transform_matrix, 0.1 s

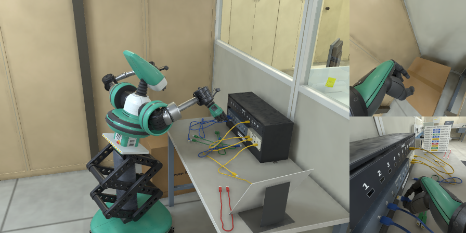R 647 -187 863, 57 -26 -78, -37 -93 4, 2, tips 13 34 124, 17 58 126, 6 45 63, -10 43 56, -22 42 51. L 490 345 962, 14 -17 -98, -76 -65 0, 14, tips 15 -27 124, 15 -68 126, 6 -43 74, -10 -40 66, -21 -39 59. Base. Camera -757 -1633 1776, 51 75 -41, 83 -56 0
right matrix: 0.731 -0.369 0.574 0.647 -0.262 -0.929 -0.263 -0.187 0.630 0.042 -0.775 0.863; gripper: 0.002; thumb: 0.013 0.034 0.124; index: 0.017 0.058 0.126; middle: 0.006 0.045 0.063; ring: -0.010 0.043 0.056; little: -0.022 0.042 0.051
left matrix: 0.631 -0.763 0.140 0.490 -0.744 -0.647 -0.170 0.345 0.220 0.003 -0.975 0.962; gripper: 0.014; thumb: 0.015 -0.027 0.124; index: 0.015 -0.068 0.126; middle: 0.006 -0.043 0.074; ring: -0.010 -0.040 0.066; little: -0.021 -0.039 0.059
base: 0.000 0.000 0.000

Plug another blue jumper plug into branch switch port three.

right matrix: 0.768 -0.382 0.514 0.652 -0.301 -0.924 -0.238 -0.192 0.566 0.028 -0.824 0.864; gripper: 0.000; thumb: 0.014 0.046 0.120; index: 0.018 0.045 0.122; little: -0.021 0.041 0.052
left matrix: 0.631 -0.763 0.141 0.490 -0.744 -0.647 -0.170 0.345 0.220 0.003 -0.975 0.961; thumb: 0.015 -0.026 0.124
